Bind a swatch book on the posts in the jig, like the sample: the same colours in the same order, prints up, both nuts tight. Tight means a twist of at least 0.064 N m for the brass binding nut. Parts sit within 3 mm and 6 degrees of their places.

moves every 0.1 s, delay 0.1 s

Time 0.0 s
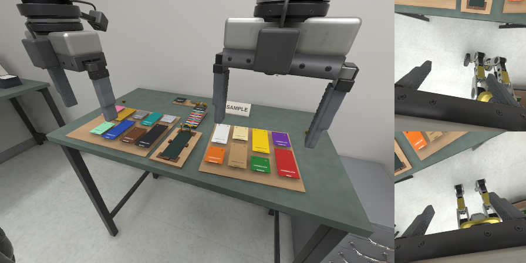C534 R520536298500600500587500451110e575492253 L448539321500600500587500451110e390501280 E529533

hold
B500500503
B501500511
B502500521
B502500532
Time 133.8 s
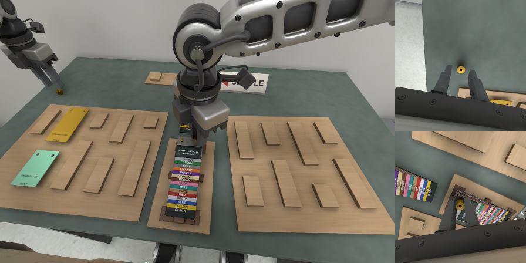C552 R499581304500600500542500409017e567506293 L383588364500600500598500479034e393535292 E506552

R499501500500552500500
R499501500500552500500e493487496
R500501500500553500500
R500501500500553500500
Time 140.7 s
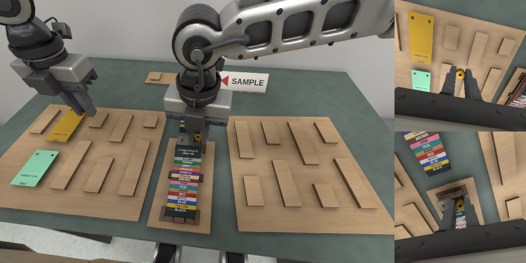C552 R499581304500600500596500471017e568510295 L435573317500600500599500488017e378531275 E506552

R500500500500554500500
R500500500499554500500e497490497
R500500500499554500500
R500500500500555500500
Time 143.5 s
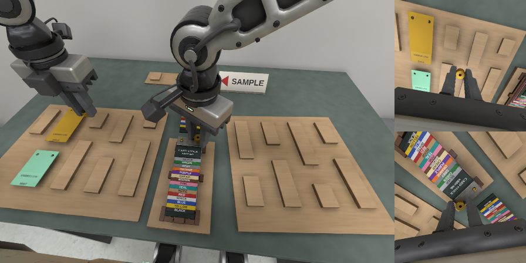C552 R499581304500600500417500556023e556487285 L435573317500600500599500488017e378531274 E506552

R500500500500446500500
R500500500500446500500
R500500500500446500500
R500500500500445500500e507512505
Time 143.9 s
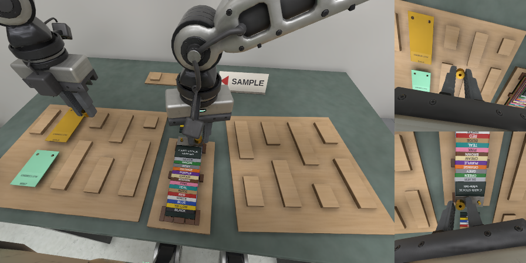C552 R499581304500600500403500477023e561494289 L435573317500600500599500488017e378531274 E506552

R500500501500446500500
R500500500500446500500
R500500500500446500500
R500500500500446501500
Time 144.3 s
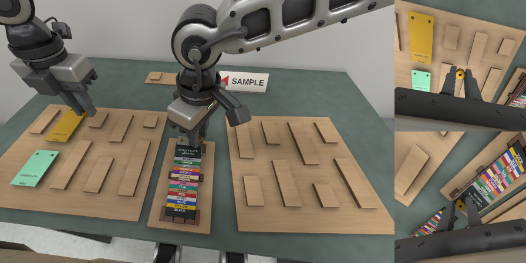C552 R499581304500600499451500413023e564499291 L435572317500600500599500488017e378531275 E506552

R500500500500446501500e505509503
R500500500500446500500
R500500500501446500500
R500501500500446500500
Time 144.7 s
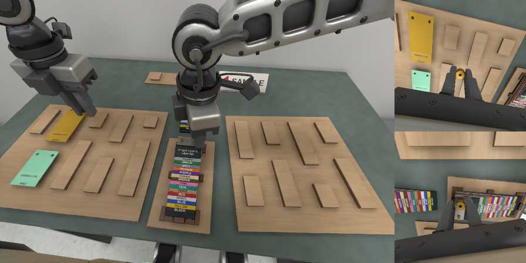C552 R499581304500600500530500405023e567504293 L435573317500600500599500488017e378531275 E506552

R500500500500445500500
R500500500500445500500e502507502
R500500500500446500500
R500500500500446500500
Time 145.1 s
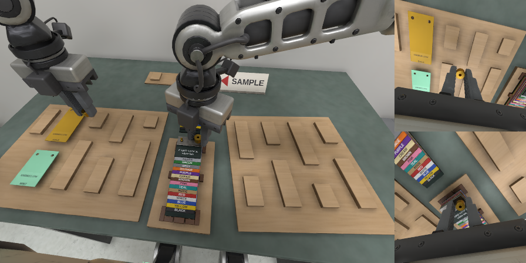C552 R499581304500600500591500458023e568509294 L435573317500600500599500488017e378531275 E506552

R500500500500446500500
R500500500500446500500
R500500500500446500500e501505501
R500501500500446500500
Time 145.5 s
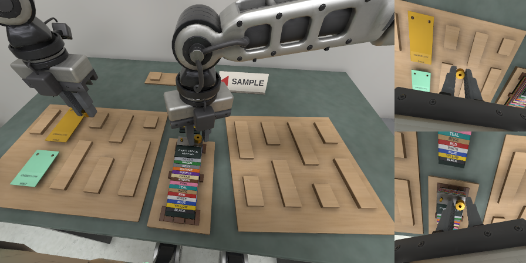C552 R499581304500600500593500537023e569513295 L435573317500600500599500488017e378531275 E506552

R500500500500446500500
R500500500500445500500
R500500500500458500500
R500500500500480500500
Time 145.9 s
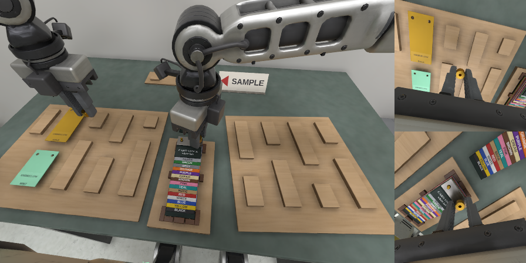C552 R499581304500600500538500593023e569516296 L435573317500600500599500488017e378531275 E506552

hold
hold
R500500500500500500490
hold
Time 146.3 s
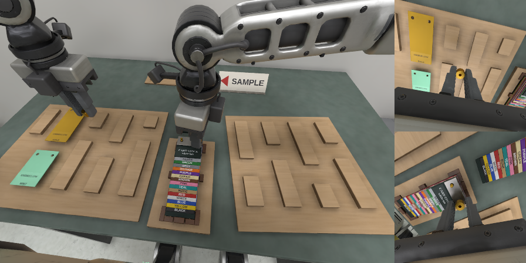C552 R499581304500600500529500596023e570517296 L435573317500600500599500488017e378531275 E506552

hold
hold
R500500500500504500500
R500500500500523500495e500494499
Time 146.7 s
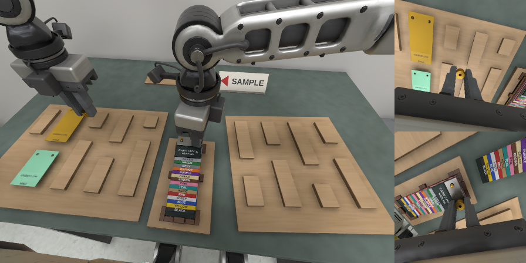C552 R499581304500600500529500596017e570517296 L435573317500600500599500488017e378531275 E506552

R500500500500543500500
R500500500500552500500
R500500500500554500500
R500500500500555500500e498491498
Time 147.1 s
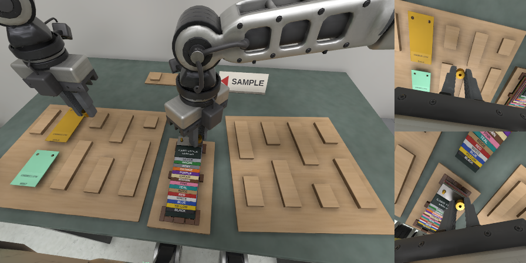C552 R499582304500600500580500560017e569515296 L435573317500600500599500487017e378531275 E506552

R500500500500555500500
R500500500500554500500
R500500500500554500500
R500500500500554500500e497490498
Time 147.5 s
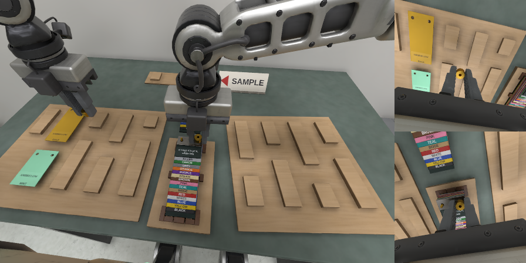C552 R499581304500600500596500472017e568510295 L435572317500600500599500488017e378531275 E506552

R500500500500554500500
R500500500500554500500
R500500500500554500500
R500500500500554499500e496488497
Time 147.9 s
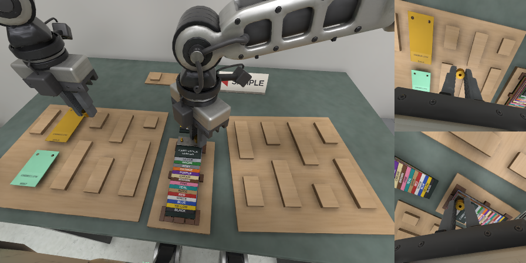C552 R499582304500600500554500416017e568507294 L435573317500600500599500487017e378531275 E506552

R500500500500555500500
R500500500500555500500
R500500500500554500500e495488496
R500500500500554500500
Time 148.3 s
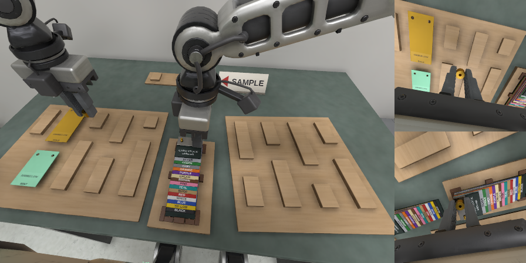C552 R499582304500600500474500403017e566503293 L435573317500600500599500488017e378531274 E506552

R500500500500554500500
R500500500500554500500e493487494
R500500500500554500500
R500500500500554500500
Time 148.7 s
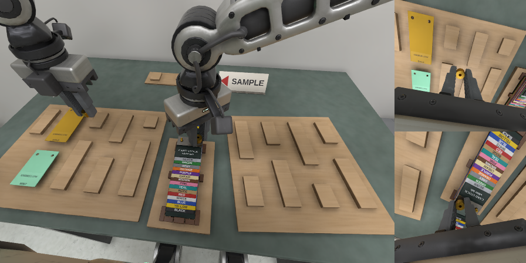C552 R499581304500600500412500453017e563497291 L435573317500600500599500488017e378531274 E506552

R500500500499554500500
R500500500499554500500e489484492
R500500500500555500500
R500500500500555499500
